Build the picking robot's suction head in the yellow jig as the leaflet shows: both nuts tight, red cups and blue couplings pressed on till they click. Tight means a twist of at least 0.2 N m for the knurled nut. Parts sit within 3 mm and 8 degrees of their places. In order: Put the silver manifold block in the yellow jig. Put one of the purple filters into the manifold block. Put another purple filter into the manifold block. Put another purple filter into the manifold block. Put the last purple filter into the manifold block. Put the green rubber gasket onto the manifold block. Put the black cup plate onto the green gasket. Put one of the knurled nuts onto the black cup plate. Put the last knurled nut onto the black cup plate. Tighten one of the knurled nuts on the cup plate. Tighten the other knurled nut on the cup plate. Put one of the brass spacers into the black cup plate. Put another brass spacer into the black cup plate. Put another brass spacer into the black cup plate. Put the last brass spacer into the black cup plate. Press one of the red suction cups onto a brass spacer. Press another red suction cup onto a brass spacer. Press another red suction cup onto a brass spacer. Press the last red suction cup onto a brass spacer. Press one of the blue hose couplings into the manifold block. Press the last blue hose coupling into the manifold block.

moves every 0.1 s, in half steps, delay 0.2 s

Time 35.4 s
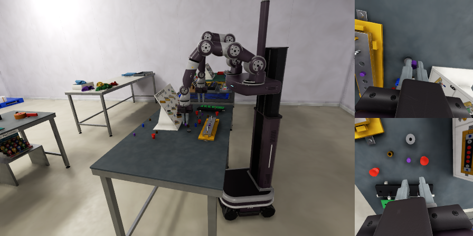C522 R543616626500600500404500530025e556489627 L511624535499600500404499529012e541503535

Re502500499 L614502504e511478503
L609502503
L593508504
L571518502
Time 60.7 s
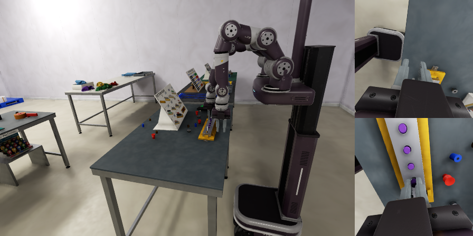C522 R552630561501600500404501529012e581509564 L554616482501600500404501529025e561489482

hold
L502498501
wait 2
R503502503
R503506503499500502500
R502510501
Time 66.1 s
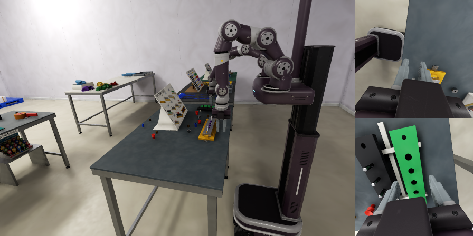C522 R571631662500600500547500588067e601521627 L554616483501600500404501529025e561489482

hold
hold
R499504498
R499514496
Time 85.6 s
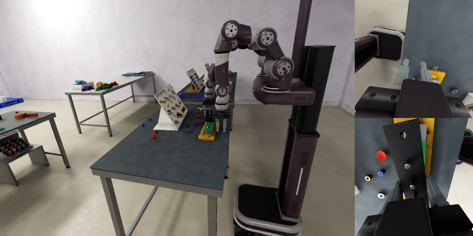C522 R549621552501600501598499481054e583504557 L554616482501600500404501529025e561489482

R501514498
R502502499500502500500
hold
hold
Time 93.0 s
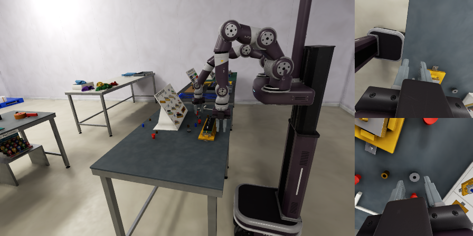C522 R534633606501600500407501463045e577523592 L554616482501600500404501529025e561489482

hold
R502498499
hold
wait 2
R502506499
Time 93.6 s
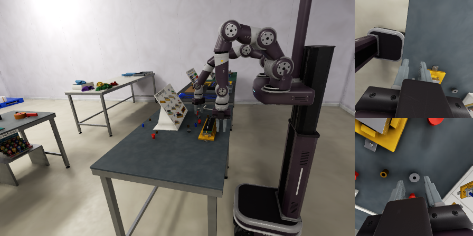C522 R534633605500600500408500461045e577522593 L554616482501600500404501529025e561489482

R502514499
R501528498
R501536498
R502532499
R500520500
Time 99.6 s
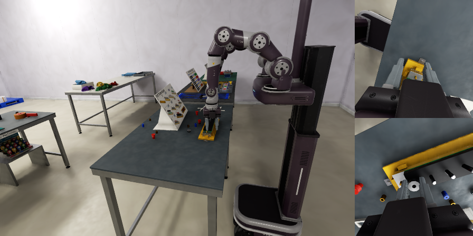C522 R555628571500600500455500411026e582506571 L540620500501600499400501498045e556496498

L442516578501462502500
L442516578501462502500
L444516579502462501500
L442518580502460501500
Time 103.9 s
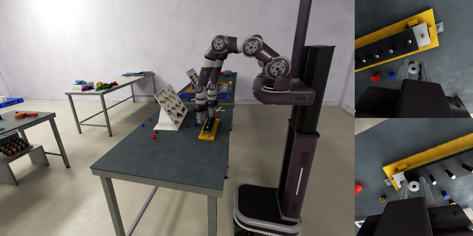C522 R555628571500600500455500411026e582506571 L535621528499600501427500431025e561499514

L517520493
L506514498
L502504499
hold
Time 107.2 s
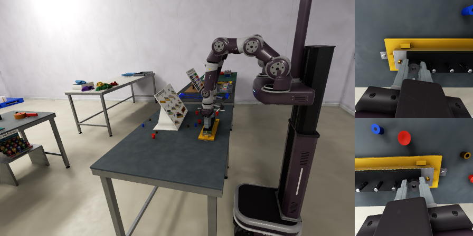C522 R555628571500600501534500594026e582506571 L541629526500600501564500577025e560504515

R502500499498614501500 L503500497498614501500
R502500499498614501500 L503500497498614501500
R502500499500614500500 L503500497498614501500
R502500499500612500500 L503500497498612501500
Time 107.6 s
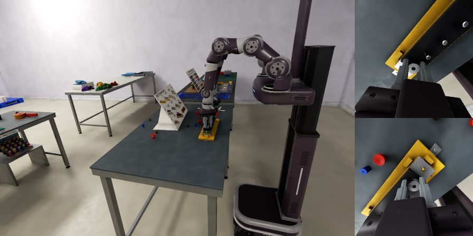C522 R555629571501600500593499537026e582507571 L541629526500600501600500503025e560505515

R502500499500612500500 L501500498500612500500
R502500499500614500500 L501500498500614500500
R502500499500614500500 L501500498500616500500
R502500499500610500500 L501500498499612502500
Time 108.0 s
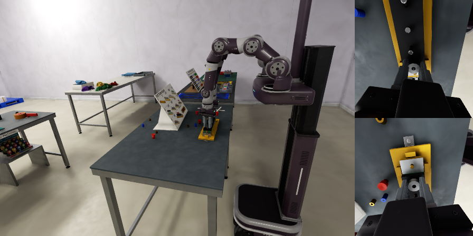C522 R555629571501600500590499456026e582507571 L541629526501600500570500429025e560505515

R502500499500600500500 L501500498501600502500
R502500499500584500500 L501500498500582500500
R502500499500552500500 L501500498500550500500
L501500498500518500500
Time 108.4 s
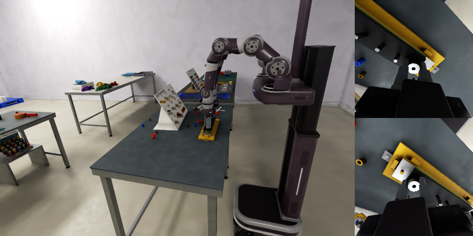C522 R555629571501600500534499406026e582507571 L541629526500600500500500400025e560505515

hold
hold
R502500499500466500510 L501502498500466500510
R502500499500430500508 L501502498500428500509
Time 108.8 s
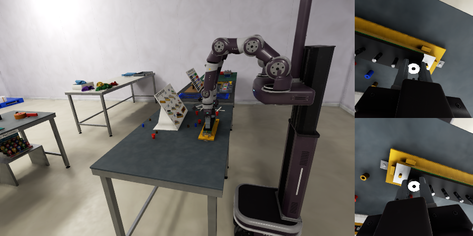C522 R555629571501600500519500402026e582507571 L541629526501600500485500401025e560505515

R502500499500404500500 L501500498500402500500
R502498499500392500500 L500498500500390500500
R502498499500386500500 L502498501500386500500
R502498499500384500500 L502498501500386500500
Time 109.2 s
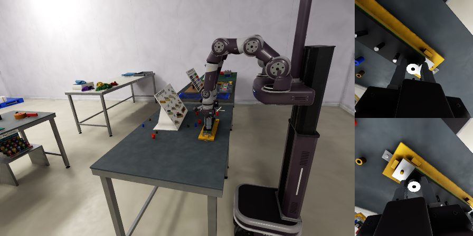C522 R555629571501600500567499425034e582507571 L541629526500600500538500408034e560505515

R502498499500384500500 L502498499500386500500
R502498499500384500500 L502498499500384500500
R502500499500386500500 L502498499500384500500
R502500501500386500500 L502498499500384500500
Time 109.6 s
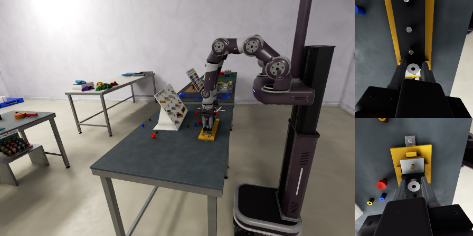C522 R555629571501600500600499501034e582507571 L541629526500600500594500467034e560505515

R502498501500384500500 L502498499500384500500
R500498500500386500500 L502498499502386499500
R500498500500386500500 L502498499502386499500
R502498499500384500500 L502498499500386500500
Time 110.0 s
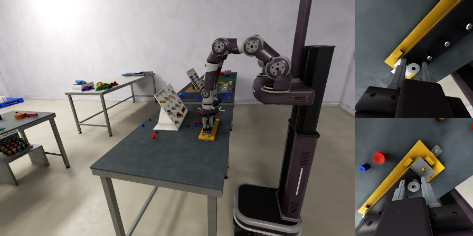C522 R555629571500600500566499576034e582507571 L541629526500600500587500549034e560505515

R502498499500384500500 L502498499500384500500
R502500499500386500500 L502500499500386500500
R502500499500386500500 L502500499502384499500
R502498499500384500500 L502498499502384499500
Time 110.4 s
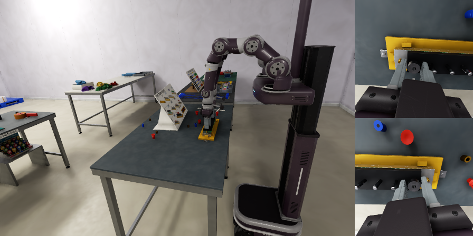C522 R555629571500600500487500599034e582507571 L541629526500600500521500598034e560505515

R502498499500384500500 L502498499500384500500
R502498499501386502500 L502498499500386500500
R502498499501386502500 L502498499500386500500
R502498499502384499500 L502498499500386500500
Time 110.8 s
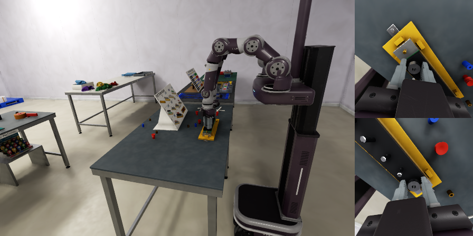C522 R555629571500600500417500556034e582507571 L541629526500600499441501580034e560505515

R502498499502384499500 L502498499500384500500
R502498499500384500500 L502498499501384502500
R502498499500384500500 L502498499501384502500
R502500499500388500500 L502500501500388500500
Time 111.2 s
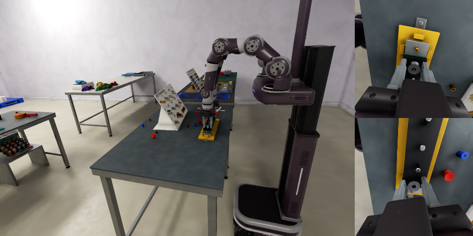C522 R555629571500600500403500475034e582507571 L541629526501600499400501509034e560505515

R504500499500398500500 L502498499500398500500
R502498499500414500500 L502498499500414500500
R502498499498450501500 L502498499500448500500
R502498499498482501466 L502498499500482500466
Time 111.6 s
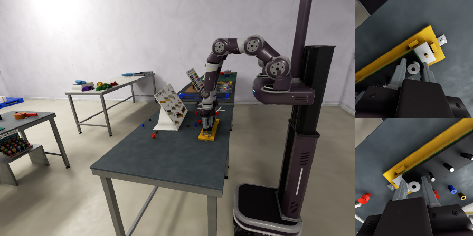C522 R555629571501600500449500414034e582507571 L541629526501600499423500436034e560505515

hold
hold
R502498499501502502500
R502498501501508502500 L502498499501506502500
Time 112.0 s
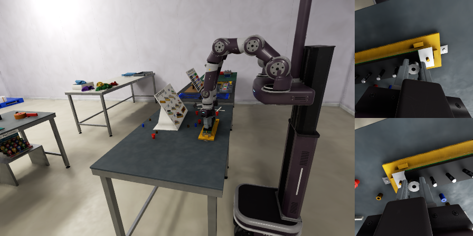C522 R555629571501600499463500407025e582507571 L541629526501600500434500425024e560505515

R502498499500536500500 L502498499501536502500
R502498499500568500500 L502498499500568500500
R502498499500592500500 L502500499500594500500
R502498501500606500500 L502500499500608500500
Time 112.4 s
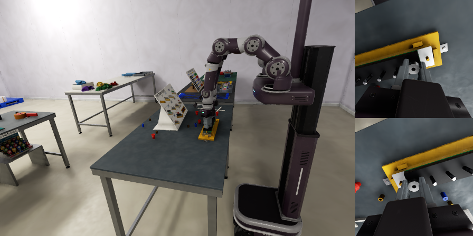C522 R555629571500600499447500415025e582507571 L541629526500600500422500438024e560505515

R502498501500614500500 L502500499500612500500
R502498501500614500500 L502500501500614500500
R502498501500616500500 L502500501500616500500
R502498501500614500500 L504500501500614500500
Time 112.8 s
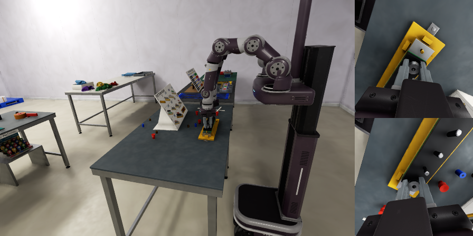C522 R555629571500600499402500478024e582507571 L541629526500600500401500511024e560505515

R502498499500614500500 L504500501500614500500
R502498499500616500500 L504500499500616500500
R502498499500616500500 L504500499500616500500
R502498499500616500500 L504500499500616500500
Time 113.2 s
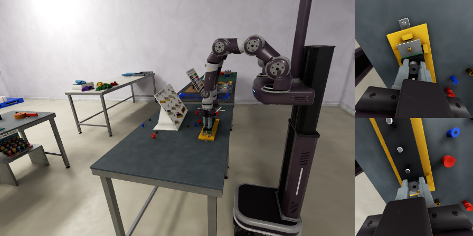C522 R555629571500600500418500558024e582507571 L541629526500600500443500582024e560505515

R502498501500616500500 L504500499500616500500
R502498501500616500500 L504500499501614502500
R502498501500616500500 L504500499501614502500
R502498499500614500500 L503500497500614500500
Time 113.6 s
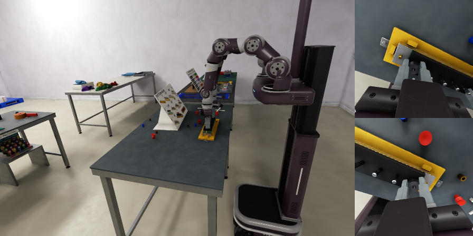C522 R555629571500600500490500599024e582507571 L541629526500600500524500597024e561505515

R502498499500614500500 L503500497498616501500
R502498499500616500500 L503500497498618501500
R502498501500616500500 L503500497498616501500
R502498501500614500500 L503500497498614501500
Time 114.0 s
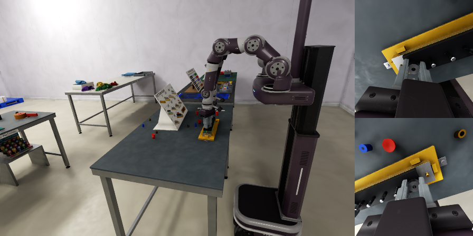C522 R555629571501600500568499574024e582507571 L541629526500600500589500546024e561506515

R502498499500614500500 L503500495498614501500
R502498499500616500500 L503500495498616501500
R502498499500616500500 L501500496498614501500
R502498499500616500500 L501500496501614502500
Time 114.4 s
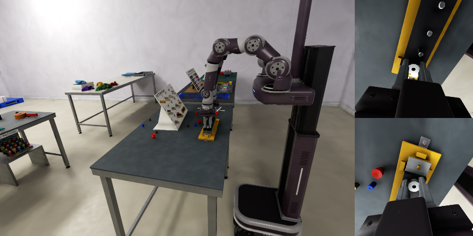C522 R555629571501600500600499498024e582507571 L541629526501600500593499465024e561506515

R502498499500616500500 L501500496501616502500
R502498499500614500500 L501500498499614502500
R502498499500604500500 L499500498499604502500
R502498499500586500500 L499500498500586500500
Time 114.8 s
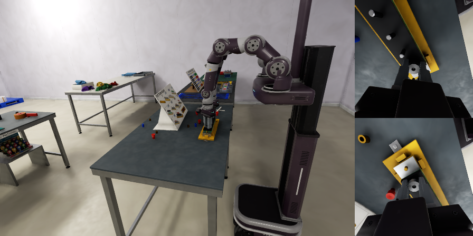C522 R555629571501600500565499424024e582507571 L541629526501600500536500407024e561506515

R502498499500550500500 L499500498500550500500
hold
hold
hold
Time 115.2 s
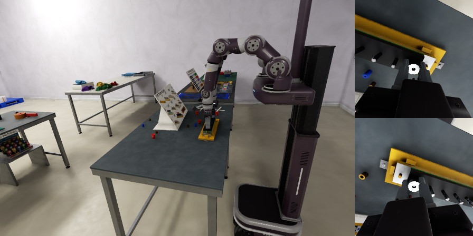C522 R555629571501600499520499402024e581507571 L541629526501600500485500401024e561506515

R502498499500466500510 L499500498500466500510
R502498499500430500500 L499500498500430500500
R502498499500406500500 L499500498500404500500
R502498499500394500500 L502498499501392502500
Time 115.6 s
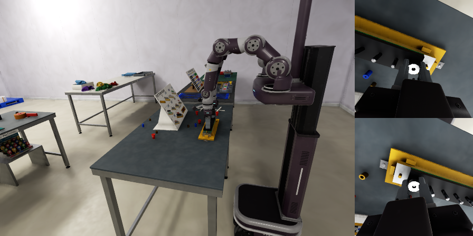C522 R555629571501600500536499407034e582507571 L541630526501600500501500400034e561506515

R502498501500386500500 L502496501500386500500
R502498501500386500500 L502498501500386500500
R502498499500384500500 L502498499500384500500
R502500499500386500500 L502498499500386500500
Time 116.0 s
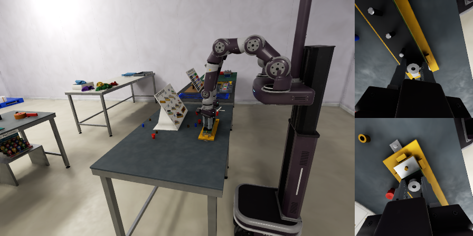C522 R555629571501600500591499459034e582507571 L541629526501600500572500431034e561506515

R502500499500386500500 L502498499500386500500
R502498499500386500500 L502498499500386500500
R502498499500386500500 L502498499500386500500
R502498499500386500500 L502498499500386500500
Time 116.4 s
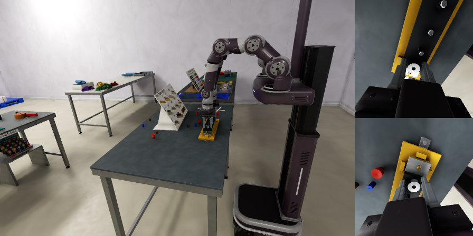C522 R555629571501600501591499541034e582507571 L541630526500600500600500507034e561506515

R502498499500388500500 L502500499500386500500
R502498499500386500500 L502498499502386499500
R502498499500386500500 L502498499502386499500
R502498499500386500500 L502498499500386500500
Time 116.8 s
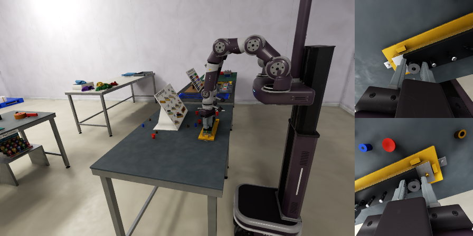C522 R555629571500600501531499595034e581507571 L541630526500600500561500579034e561506515

R502498499500386500500 L502500499500386500500
R502500499500386500500 L502498499500386500500
R502500499500386500500 L502498499502386499500
R502498499500386500500 L502498499502386499500
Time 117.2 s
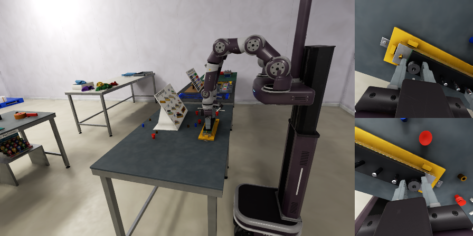C522 R555629571500600500449500586034e581507571 L541630526500600500481500598034e561506515

R502498499502386499500 L502498499500386500500
R502498499501386502500 L502498499500386500500
R502498499501386502500 L502498499500386500500
R502498501500388500500 L502498499500388500500
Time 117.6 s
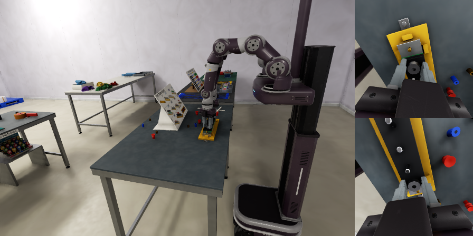C522 R555629571500600500402500520034e581507571 L541629526500600500414501552034e561506515

R502498499500398500500 L502498501500400500500
R502498499500416500500 L502500501500416500500
R502498499501450502500 L502500499500450500500
R502498499500482500466 L502498499501480502466
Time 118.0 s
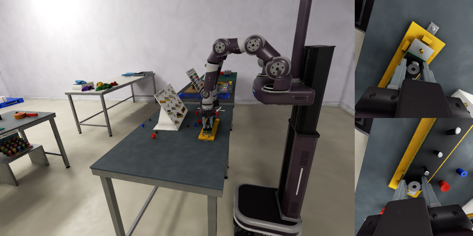C522 R555629571500600499416500446034e581507571 L541629526501600500403501478034e561506515

R502498499500498500500
L502498499
L502498499500502500500
R502498499500506500500 L502498499500508500500
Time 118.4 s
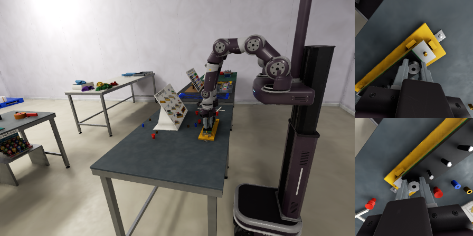C522 R555629571500600500425500434026e581507571 L541630526500600500407500462026e561506515

R502498499500534500500 L502498499500534500500
R502500499500566500500 L502498499500566500500
R502500499500592500500 L502498499500594500500
R502500499500608500500 L502498499500608500500
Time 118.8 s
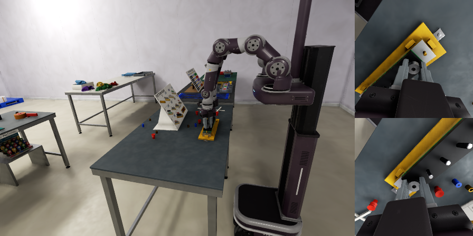C522 R555629571500600499415500447026e581507571 L541630526500600500402500479026e561506515

R502500499500614500500 L502498499498614501500
R502500501500614500500 L504498499498614501500
R502500501500614500500 L504498499500614500500
R502500501500614500500 L504498499500614500500
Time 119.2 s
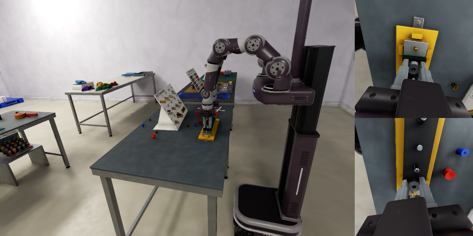C522 R555629571500600500403500523026e581507571 L541630526500600500416500554026e561506515

R502500499500614500500 L502498499500614500500
R502500499500614500500 L502498499500614500500
R502500499500616500500 L504498499500614500500
R502500499500614500500 L504498499500612500500
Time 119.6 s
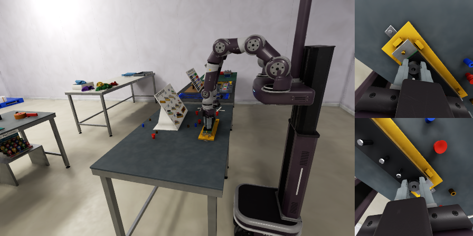C522 R555629571500600500452500588026e581507571 L541630526500600500485500599026e561506515

R502500499500614500500 L503498497500614500500
R502500501500614500500 L503498497500616500500
R502500501500614500500 L503498497498616501500
R502500501500616500500 L503498497498616501500
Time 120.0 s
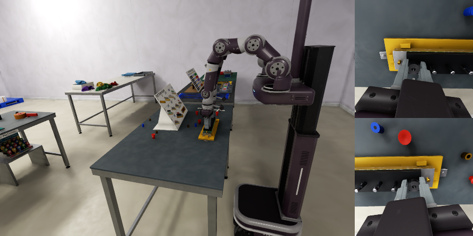C522 R555629571500600500533500594026e581507571 L541630526500600500563500578026e561506514

R502500499500616500500 L501498498498614501500
R502500499500614500500 L501498498500614500500
R502500499500614500500 L501498498500616500500
R502500499500616500500 L501498498501616502500
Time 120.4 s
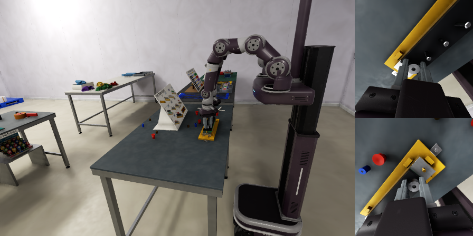C522 R555629571501600500592499539026e581507571 L541630526501600500600499506026e561506514

R502500499500614500500 L501498498499614502500
R502500499500614500500 L501498498499612502500
R502500499500616500500 L501498498500614500500
R502500499500612500500 L501498498500612500500
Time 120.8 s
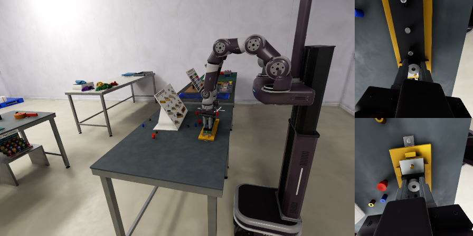C522 R555629571501600500590499457026e581507571 L541630526500600500570500429026e561506515

R502500499500600500500 L501498498500602500500
R502500499500584500500 L501498498500584500500
R502500499500552500500 L501498498501550502500
L501498498501518502500
